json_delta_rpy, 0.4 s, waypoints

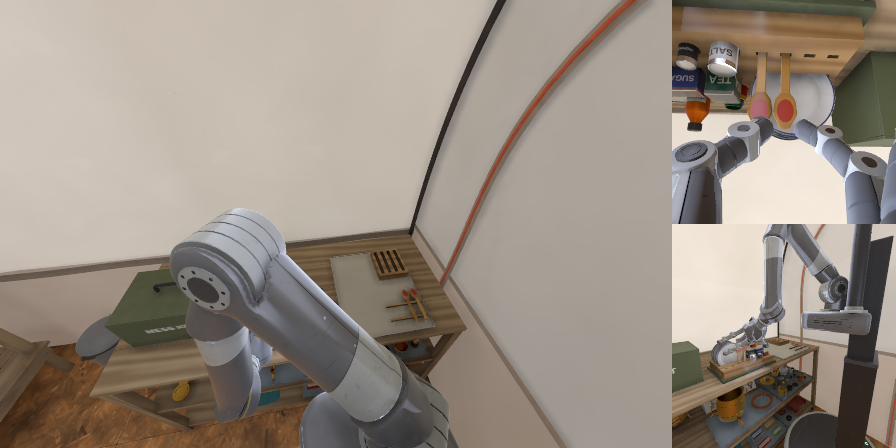R 420 291 189, 76 -4 -64, 8 100 4, 20, tips 0 -23 176, 30 113 167, 0 20 178, -30 122 159. Base. Camera 22 133 959, 74 -21 -64, -27 -96 0

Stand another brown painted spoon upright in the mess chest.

{"arm": {"position": {"x": 8.8, "y": -34.5, "z": 43.3}, "rotation": {"roll": 1.8, "pitch": 17.0, "yaw": 0.4}, "thumb": {"thumb_x": 0.0, "thumb_y": 0.2, "thumb_z": -0.1}, "index": {"index_x": 0.0, "index_y": 12.0, "index_z": -9.6}, "middle": {"middle_x": 0.0, "middle_y": 0.2, "middle_z": 0.0}, "ring": {"ring_x": 0.0, "ring_y": 1.8, "ring_z": -1.6}}}
